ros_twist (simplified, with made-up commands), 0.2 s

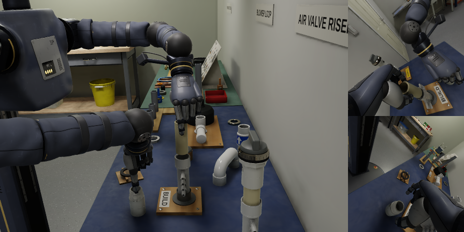R 398 -157 105, 0 0 -100, -34 94 0, 46, tips 15 5 125, 15 88 125, 7 44 74, -10 40 66, -21 39 59. L 521 -106 235, 0 0 -100, -26 97 0, 17, tips 14 -24 124, 15 -65 125, 7 -45 63, -10 -43 56, -22 -42 51. Base. Camera 639 -834 540, -17 92 -35, 99 16 -5

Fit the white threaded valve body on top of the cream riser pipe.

right_twist: {linear: {x: 0.002, y: 0.000, z: -0.001}, angular: {x: 0.00, y: 0.00, z: 0.00}}
right_gripper: {position: 0.046}
right_thumb: {thumb_x: 0.000, thumb_y: 0.000, thumb_z: 0.000}
right_index: {index_x: 0.000, index_y: 0.000, index_z: 0.000}
right_middle: {middle_x: 0.000, middle_y: 0.000, middle_z: 0.000}
right_ring: {ring_x: 0.000, ring_y: 0.000, ring_z: 0.000}
right_little: {little_x: 0.000, little_y: 0.000, little_z: 0.000}
left_twist: {linear: {x: -0.001, y: -0.001, z: -0.002}, angular: {x: 0.00, y: 0.00, z: 0.00}}
left_gripper: {position: 0.001}
left_thumb: {thumb_x: 0.000, thumb_y: 0.000, thumb_z: 0.000}
left_index: {index_x: 0.000, index_y: 0.000, index_z: 0.000}
left_middle: {middle_x: 0.000, middle_y: 0.000, middle_z: 0.000}
left_ring: {ring_x: 0.000, ring_y: 0.000, ring_z: 0.000}
left_little: {little_x: 0.000, little_y: 0.000, little_z: 0.000}
cmd_vel: {linear: {x: 0.000, y: 0.000}, angular: {z: 0.00}}
